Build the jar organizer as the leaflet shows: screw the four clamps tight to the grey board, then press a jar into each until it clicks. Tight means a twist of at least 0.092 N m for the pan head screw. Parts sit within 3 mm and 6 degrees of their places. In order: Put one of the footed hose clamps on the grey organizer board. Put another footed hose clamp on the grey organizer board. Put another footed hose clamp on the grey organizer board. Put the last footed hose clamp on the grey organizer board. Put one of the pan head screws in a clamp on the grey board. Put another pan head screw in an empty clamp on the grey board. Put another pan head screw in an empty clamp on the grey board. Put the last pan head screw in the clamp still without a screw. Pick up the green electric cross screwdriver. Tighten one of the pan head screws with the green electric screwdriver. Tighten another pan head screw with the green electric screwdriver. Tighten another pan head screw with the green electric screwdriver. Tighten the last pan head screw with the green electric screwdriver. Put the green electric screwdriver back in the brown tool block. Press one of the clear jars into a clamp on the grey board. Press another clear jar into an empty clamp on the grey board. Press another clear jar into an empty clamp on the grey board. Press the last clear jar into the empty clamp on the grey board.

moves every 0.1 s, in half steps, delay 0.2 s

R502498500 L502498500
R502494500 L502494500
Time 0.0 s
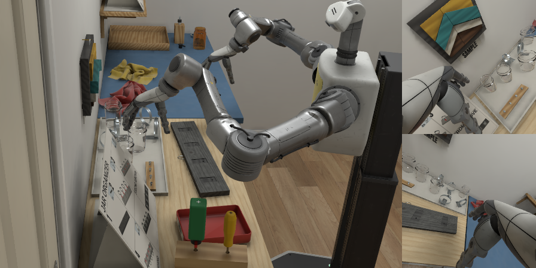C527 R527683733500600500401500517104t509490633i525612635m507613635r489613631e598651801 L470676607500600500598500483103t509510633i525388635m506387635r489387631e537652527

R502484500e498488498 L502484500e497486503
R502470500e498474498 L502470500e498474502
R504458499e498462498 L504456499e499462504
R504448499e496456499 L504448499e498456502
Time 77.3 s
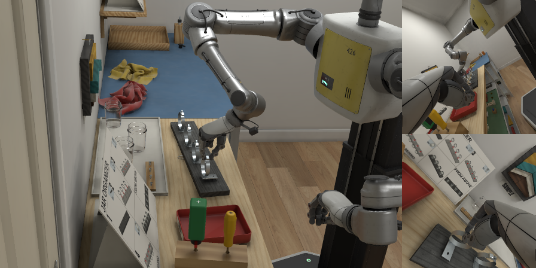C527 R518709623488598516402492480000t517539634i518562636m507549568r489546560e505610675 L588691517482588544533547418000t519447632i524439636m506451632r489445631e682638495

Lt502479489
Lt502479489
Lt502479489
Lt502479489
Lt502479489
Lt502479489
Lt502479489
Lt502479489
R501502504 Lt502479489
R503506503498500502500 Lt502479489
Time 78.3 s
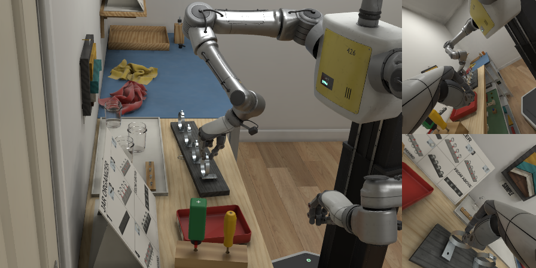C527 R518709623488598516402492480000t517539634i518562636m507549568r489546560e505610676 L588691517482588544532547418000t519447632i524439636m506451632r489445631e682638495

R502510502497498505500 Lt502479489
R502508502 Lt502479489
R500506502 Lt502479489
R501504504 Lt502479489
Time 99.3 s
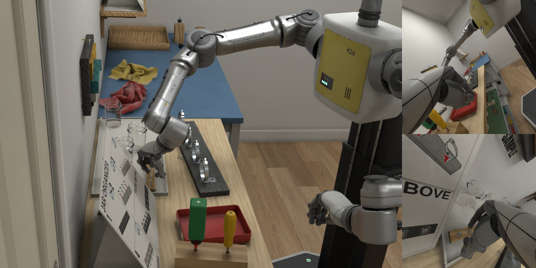C527 R472726617511598514421500562010t516531622i518569623m507547580r489544571e509630665 L588691517482588544532547418000t519447632i524439636m506451632r489445631e683637495

Rr500500501 Lt502479489
Rm500500501r500500501 Lt502479489
Ri500501500 Lt502479489
Lt502479489
Lt502479489
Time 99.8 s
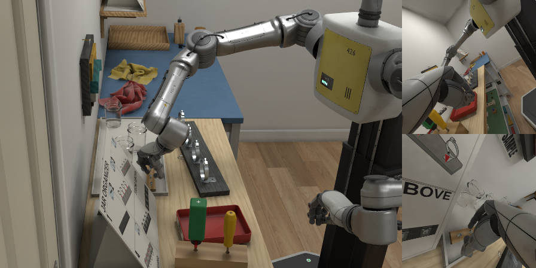C527 R472726617511598514421500562009t517532622i518569623m507547580r489543571e509630666 L588691517482588544532548418000t519447632i524439636m506451632r489445631e682637495

Lt502479489
R500508502 Lt502479489
R500522502 Lt502479489
R500528502 Lt502479489
R500524502 Lt502479489
R502518502 Lt502479489
R502514502 Lt502479489
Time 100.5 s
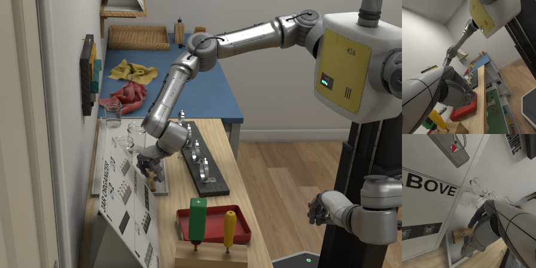C527 R472731617511598514421500562009t517532622i518569623m507547580r489543571e510634664 L588691517482588544533547418000t519447632i524439636m506451632r489445631e682637495

Lt502479489
R501502504 Lt502479489
Lt502479489
Rt500504500i500497500 Lt502479489
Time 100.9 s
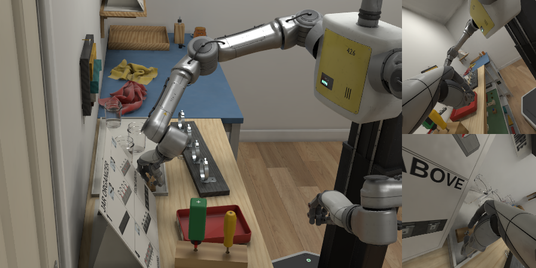C527 R472733617511598514421500562009t517532622i518569623m507547580r489543571e511635663 L588691517482588544532547418000t519447632i524439636m506451632r489445631e682637495

Rt501505500i500496500 Lt502479489
Rt501505500i501496500 Lt502479489
Rt501505500i501495500 Lt502479489
Rt501505500 Lt502479489
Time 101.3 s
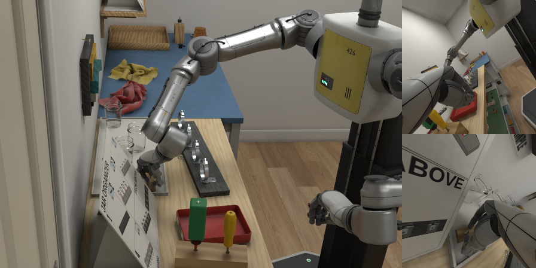C527 R472733617511598514421500562003t517536622i519565623m507547580r489543571e510635663 L588691517482588544532547418000t519447632i524439636m506451632r489445631e682637495

Rt501505500i500496500 Lt502479489
Rt501505500i500495500 Lt502479489
Rt501505500 Lt502479489
Rt500502499i500498499r500500499 Lt502479489
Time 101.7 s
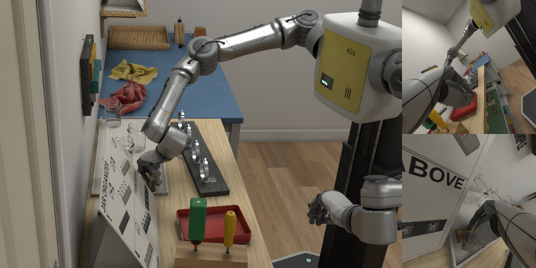C527 R472733617511598514421500562000t518541622i519562624m507547580r489543571e510635663 L588691517482588544532547418000t519447632i524439636m506451632r489445631e682637495

Rt500503498i501497497m500500497r500500497 Lt502479489
R502498502t500503498r500500497 Lt502479489
R502492502t501505499i501495499m500500496r500500497 Lt502479489
R500486502t500504499i500496499m500500497r500500497 Lt502479489
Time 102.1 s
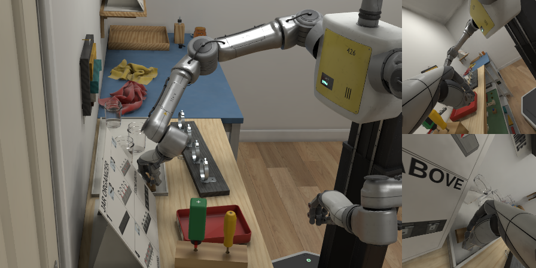C527 R472733617511598514421500562000t518542622i519561623m507547578r489543569e510635663 L588691517482588544532547418000t519447632i524439636m506451632r489445631e682637495

R501486504m500500497r500501497 Lt502479489
R503484503 Lt502479489
R500482502 Lt502479489
R500480502 Lt502479489
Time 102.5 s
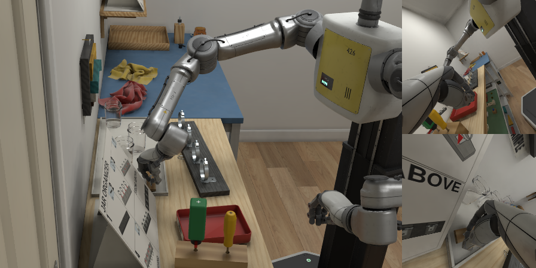C527 R472731617511598514421500561000t518542623i519560624m507547574r489544566e510633664 L588691517482588544532548418000t519447632i524439636m506451632r489445631e682637495

R503482503 Lt502479489
R501486504 Lt502479489
R500492502 Lt502479489
Lt502479489
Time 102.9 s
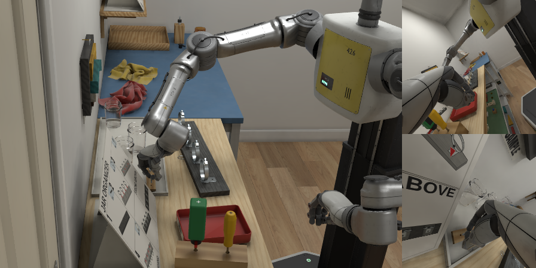C527 R472727617511598514421500562000t518542623i519560624m507547574r489544565e509631665 L588691517482588544532548418000t519447632i524439636m506451632r489445631e682637495

Lt502479489
Lt502479489
Lt502479489
Lt502479489
Lt502479489
Lt502479489
Lt502479489
Lt502479489
Lt502479489
Lt502479489
Lt502479489
Lt502479489
Lt502479489
Lt502479489
Lt502479489
Lt502479489
Lt502479489
Lt502479489
Lt502479489
R503484505500502502500 Lt502479489
R506464509 Lt502479489
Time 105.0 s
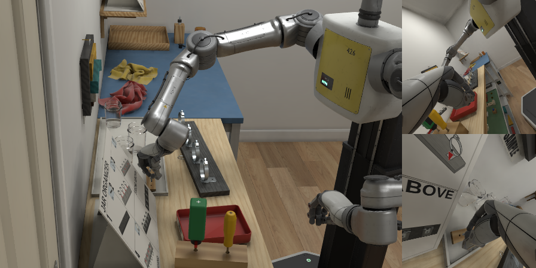C527 R472727617511598514421500562000t518542623i519560624m507547574r489544565e509631665 L588691517482588544532547418000t519447632i524439636m506451632r489445631e682637495

R510438518498504502500 Lt502479489
R513420530498506502500 Lt502479489
R517412550500508502500 Lt502479489
R521414567500508502500 Lt502479489
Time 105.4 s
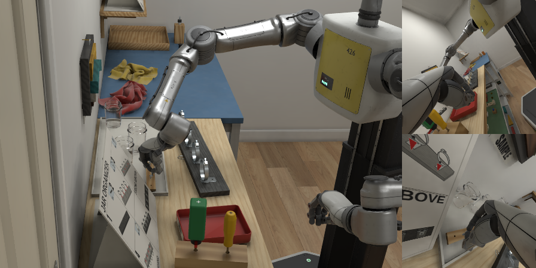C527 R474718619509599513423499563000t518542623i519560624m507547574r489544565e507622671 L588692517482588544532548418000t519447632i524439636m506451632r489445631e682637495

R520422582500510502500t500504498 Lt502479489
R521432590500512502500t500505498i501496498m500500499 Lt502479489
R527440596502512502500t500505498i501495498r500500499 Lt502479489
R532446600502512502500t499505499m500501498 Lt502479489
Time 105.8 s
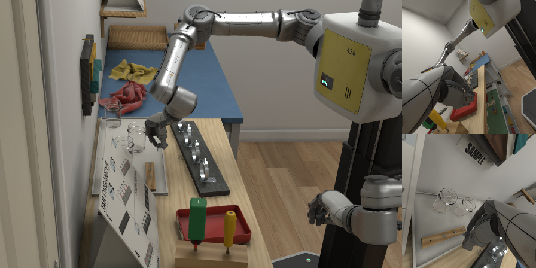C527 R477701633507599512427497568000t518543622i519560624m507547574r489544565e504609688 L588691517482588544532548418000t519447632i524439636m506451632r489445631e682637495

R543456597501516504500t500505499r500501499 Lt502479489
R556464590501520506500t500505498 Lt502479489
R575484555503522505500t500505498 Lt502479489
R592504511503522505500t500505498r500500499e497490466 Lt502479489
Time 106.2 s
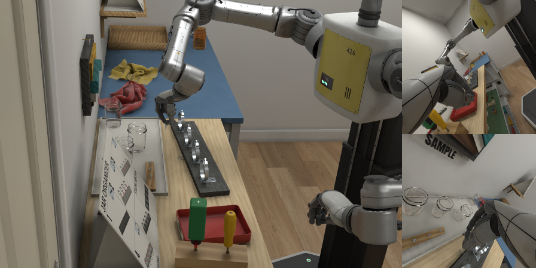C527 R485690653504599511434495575000t518543623i519560624m507548572r489545564e507601706 L588691517482588544532548418000t519447632i524439636m506451632r489445631e682638495

R593524468503520505500t499504498e491492410 Lt502479489
R583536439503518505500t499504498e492500377 Lt502479489
R574546427505516503500t499504498e495524372 Lt502479489
R566552425503512503500t499505498e501548381 Lt502479489
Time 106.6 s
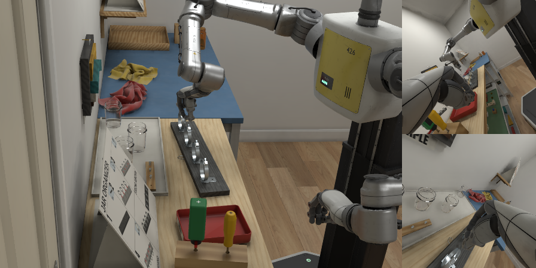C527 R503692653500599511446491584000t518543623i519560624m507548572r489545563e505599692 L588691517482588544533547418000t519447632i524439636m506451632r489445631e682638495

R561560430500510502500t499505498e506562396 Lt502479489
R557568434500510502500t499505498e516558394 Lt502479489
R549576444500510502500t499505498e522556401 Lt502479489e494508499
R539582455499508504500t499505498e522564424 Lt502479489
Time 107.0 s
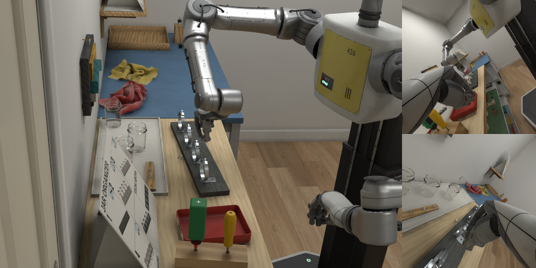C527 R518706635499599514455487588000t518543623i519560624m507548572r489545563e507610668 L588691517482588544532547418000t519447632i524439636m506451632r489445631e682637495

R529574473498506502500t499505498 Lt502479489
R521564491498504500500t499505498 Lt502479489
R508544500498502500500t499505498 Lt502479489
R502528502t499505498 Lt502479489
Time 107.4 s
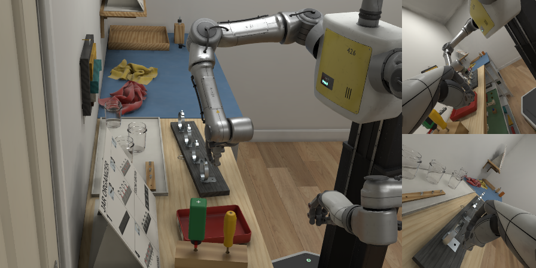C527 R524722628497599515460485590000t518543623i519560624m507548572r489545563e511623656 L588692516482588544532548418000t519447632i524439636m506451632r489445631e682638495

R502520502t499504499i501496498r500500501 Lt502479489
R502516502t499504499m500500501 Lt502479489
R502510502t499504499 Lt502479489
Rt499503498r500500501 Lt502479489
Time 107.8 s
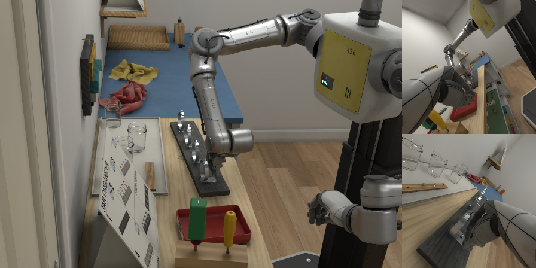C527 R524727628497599514460486591000t518543623i520560624m507548572r489545564e512627655 L588691517482588544532547418000t519447632i524439636m506451632r489445631e682638495

Rt499503498 Lt502479489
Rt499503498 Lt502479489
Rt499504499 Lt502479489
Rt499504499m500499501 Lt502479489
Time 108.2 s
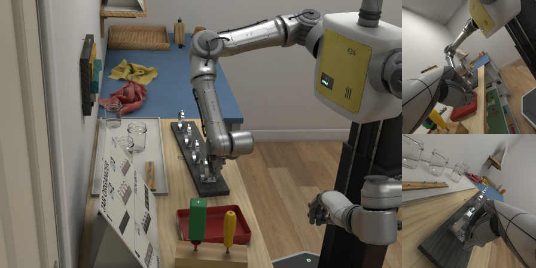C527 R525728628497599514460486591000t518542622i520560624m507548573r489545565e512627655 L588691517482588544533547418000t519447632i524439636m506451632r489445631e682638495

Rt499504499 Lt502479489
Rt499504499 Lt502479489
Rt499504498 Lt502479489
Rt499504498 Lt502479489
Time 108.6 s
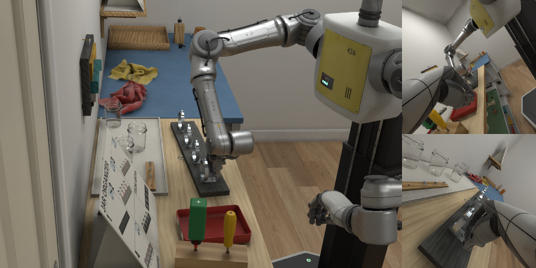C527 R525728628497599514460486591000t518543623i520560624m507547574r489545565e512627655 L588691517482588544532547418000t519447632i524439636m506451632r489445631e682638495

Rt499504498 Lt502479489
R501500504t499504499 Lt502479489
Rt499504499 Lt502479489
R501502504t499504499 Lt502479489
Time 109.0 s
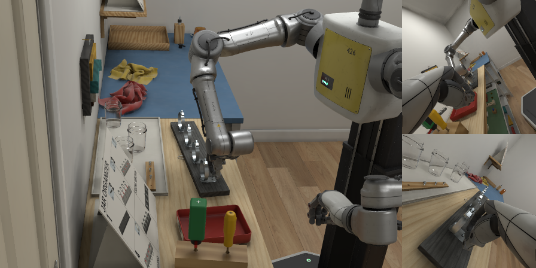C527 R524728628497599514460486591000t518543623i520560624m507547574r489545565e512627655 L588691517482588544532547418000t519447632i524439636m506451632r489445631e682638495

R501502504t499504498 Lt502479489
R501502504t499504498 Lt502479489
R501502504t499504498 Lt502479489
Rt499504498 Lt502479489
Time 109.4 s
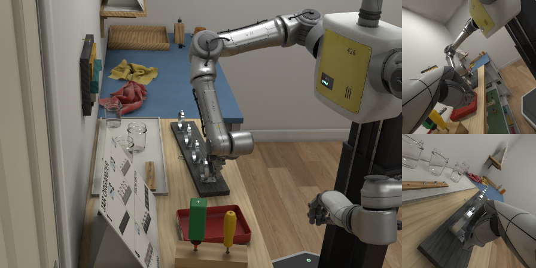C527 R524729628497599514460486591000t518543623i520560624m507547574r489545565e512628655 L588691517482588544532547418000t519447632i524439636m506451632r489445631e682638495

R501500504t499504499 Lt502479489
R501502504t499504499 Lt502479489
Rt499504499 Lt502479489
Rt499504498 Lt502479489
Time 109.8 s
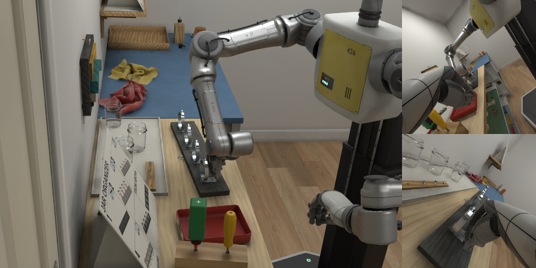C527 R524729628497599514460486591000t518543623i520560624m507547574r489545565e512628655 L588691517482588544532547418000t519447632i524439636m506451632r489445631e682638495

Rt499504498 Lt502479489
Rt499504498 Lt502479489
Rt499504498 Lt502479489
Rt499504498 Lt502479489
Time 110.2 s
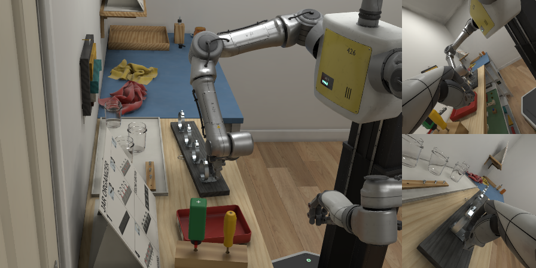C527 R524729628497599514460486591000t518543623i520560624m507547574r489545565e512628655 L588691517482588544532547418000t519447632i524439636m506451632r489445631e682638495

Rt499504499 Lt502479489
Rt499504499 Lt502479489
R503500503t499504499 Lt502479489
R503502503t499504498 Lt502479489
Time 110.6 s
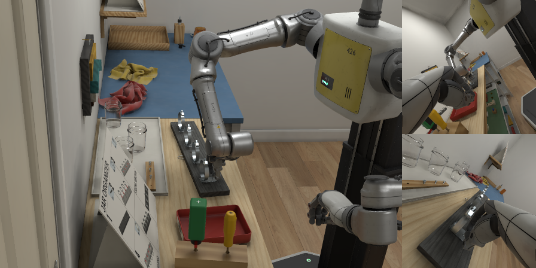C527 R524729628497599514460486591000t518543623i520560624m507547574r489545565e512628655 L588691517482588544532547418000t519447632i524439636m506451632r489445631e682638495

Rt499504498 Lt502479489
R500502502t499504498 Lt502479489
Rt499504498 Lt502479489
R500502502t499504499 Lt502479489
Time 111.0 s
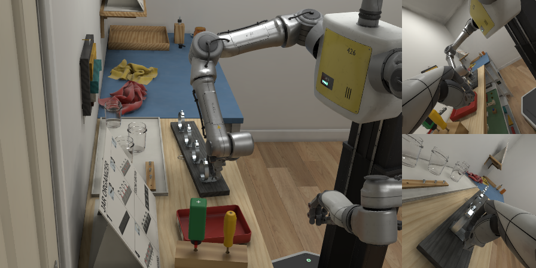C527 R525730628497599514460486591000t518542623i520560624m507547574r489545565e512629655 L588691517482588544532547418000t519447632i524439636m506451632r489445631e682638495

Rt499504499 Lt502479489
Rt499504499i500497499 Lt502479489
R501498504t499504498 Lt502479489
R501494504t499505498i500496498 Lt502479489
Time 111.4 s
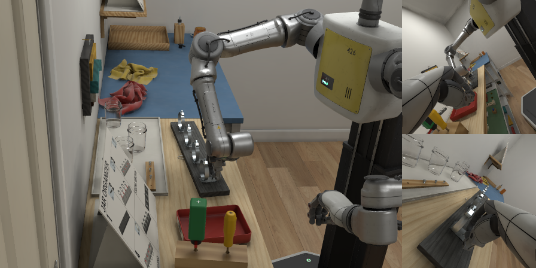C527 R525730628497599514460486591000t518542623i520560624m507547574r489545565e512629655 L588691517482588544532547418000t519447632i524439636m506451632r489445631e682638495

R500490502t499504498m500500499 Lt502479489
R500486502t500504498i501496498 Lt502479489
R503486503t500504498 Lt502479489
R503486503t500504499 Lt502479489
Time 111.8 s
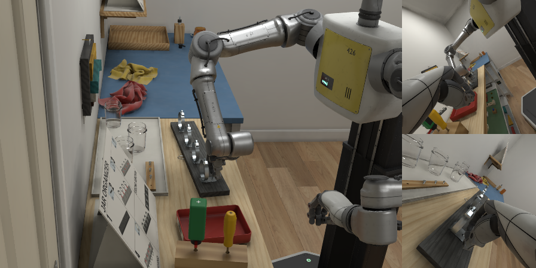C527 R524729628497599514460486591000t518542623i519560624m507547573r489545565e512627655 L588691517482588544533547418000t519447632i524439636m506451632r489445631e682638495

R500486502t499504499m500500501 Lt502479489
R500488502t499504499 Lt502479489
Rt499504498 Lt502479489
Rt499504498 Lt502479489
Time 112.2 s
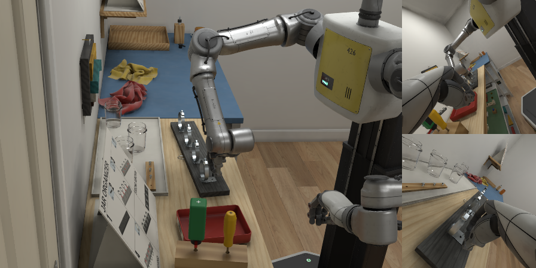C527 R525726629497599514460486591000t518543623i519560624m507547573r489545565e511625656 L588691517482588544532547418000t519447632i524439636m506451632r489445631e682638495

Rt499504498 Lt502479489
Rt499504499 Lt502479489
Rt499504499 Lt502479489
R500502502t499504498 Lt502479489
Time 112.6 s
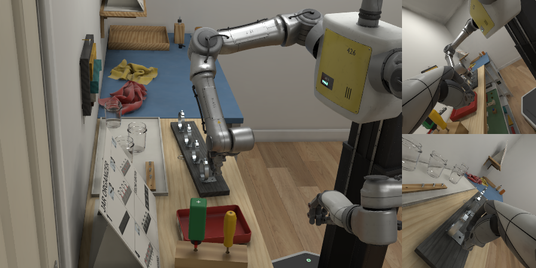C527 R525725629497599514460486591000t518543622i519560624m507547574r489545565e511625656 L588691517482588544532547418000t519447632i524439636m506451632r489445631e682638495

R498506502498500498500t499504498 Lt502479489
R498508502496500499500t499504498 Lt502479489
R500506502t499504499 Lt502479489
R501506504t499504499 Lt502479489
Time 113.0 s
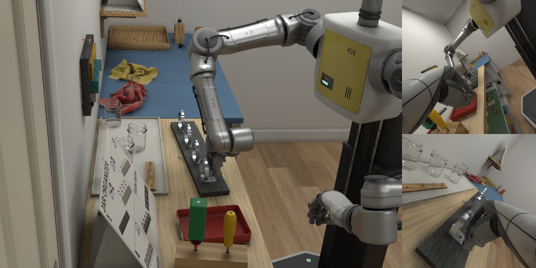C527 R524726628498599513460487591000t518543623i519560624m507547574r489545565e511626656 L588691517482588544532548418000t519447632i524439636m506451632r489445631e682638495

R501506504t499504498 Lt502479489
Rt499504498 Lt502479489
Rt499504498 Lt502479489
Rt499504499 Lt502479489
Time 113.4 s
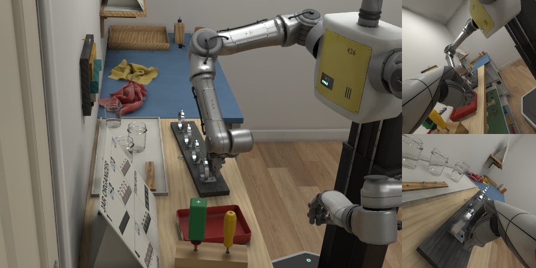C527 R524728628498599513460488591000t518543623i519560624m507547574r489545565e511627656 L588691517482588544532547418000t519447632i524439636m506451632r489445631e682638495

Rt499504499 Lt502479489
Rt499504498 Lt502479489
Rt499504498 Lt502479489
Rt499504498 Lt502479489
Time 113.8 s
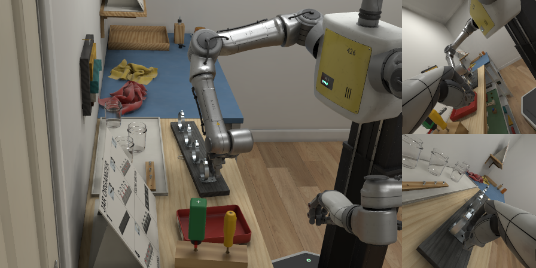C527 R524728628498599513460488591000t518543623i519560624m507547574r489545565e511627656 L588691517482588544533547418000t519447632i524439636m506451632r489445631e682638495

Rt499504499 Lt502479489
Rt499504499 Lt502479489
Rt499504498 Lt502479489
Rt499504498 Lt502479489
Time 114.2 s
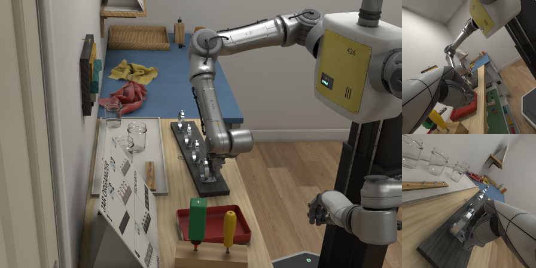C527 R524728628498599513460488591000t518543623i519560624m507547574r489545565e511627656 L588691517482588544532547418000t519447632i524439636m506451632r489445631e682638495

R500498502496500499500t499504498 Lt502479489
R500498502489500498500t499504499 Lt502479489
R500498502487500497500t499504499 Lt502479489
R500498502489500498500t499504498 Lt502479489
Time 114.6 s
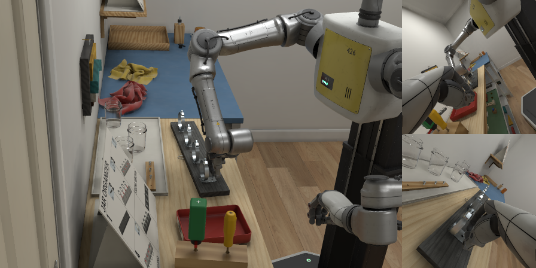C527 R524728628498599510460490591000t518543623i519560624m507547574r489545565e511626658 L588691517482588544532548418000t519447632i524439636m506451632r489445631e682638495

R500498502494500499500t499504498 Lt502479489
Rt499504498 Lt502479489
Rt499504499 Lt502479489
Rt499504499 Lt502479489
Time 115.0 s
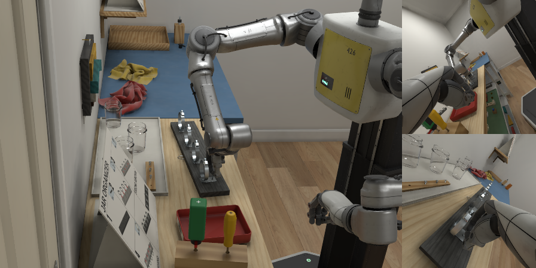C527 R524728628500600504460496592000t518543623i519560624m507547574r489545565e510625661 L588691517482588544532547418000t519447632i524439636m506451632r489445631e682638495

Rt499504498 Lt502479489
Rt499504498 Lt502479489
Rt499504498 Lt502479489
Rt499504499 Lt502479489
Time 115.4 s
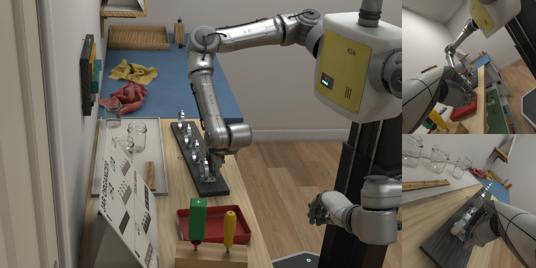C527 R524728628500600504460496592000t518543623i519560624m507547574r489545565e510625661 L588691517482588544532548418000t519447632i524439636m506451632r489445631e682638495

Rt499504499 Lt502479489
Rt499504498 Lt502479489
Rt499504498 Lt502479489
R501500504t499504498 Lt502479489
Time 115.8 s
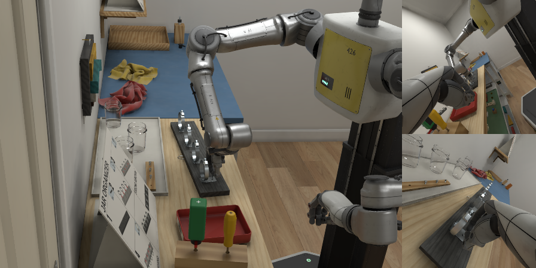C527 R524728628500600504460496592000t518543623i519560624m507547574r489545565e510625661 L588691517482588544532547418000t519447632i524439636m506451632r489445631e682638495

R501504504t499504499 Lt502479489
R501504506t499504499 Lt502479489
R501502506t499504498 Lt502479489
R501500504t499504498 Lt502479489
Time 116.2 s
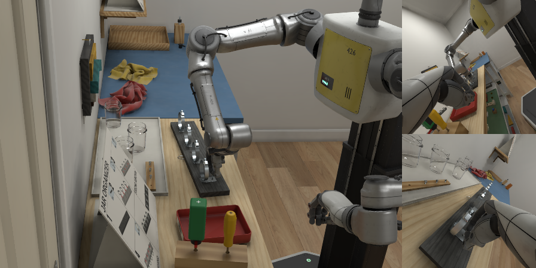C527 R524729628500600504460496592000t518543623i519560624m507547574r489545565e510626661 L588691517482588544532547418000t519447632i524439636m506451632r489445631e682638495

R501502504t499504498 Lt502479489
Rt499504499 Lt502479489
R501502504t499504499 Lt502479489
Rt499504498 Lt502479489
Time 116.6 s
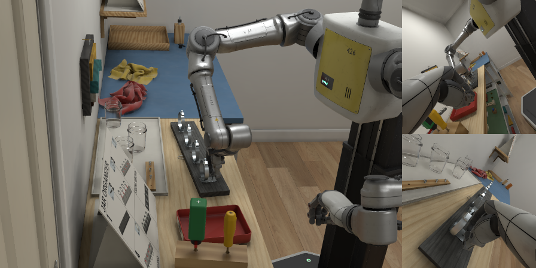C527 R524729629500600504460496592000t518543623i519560624m507547574r489545565e510626661 L588691517482588544532547418000t519447632i524439636m506451632r489445631e682638495

Rt499504498 Lt502479489
R500500502t499504498 Lt502479489
Rt499504499 Lt502479489
Rt499504499 Lt502479489
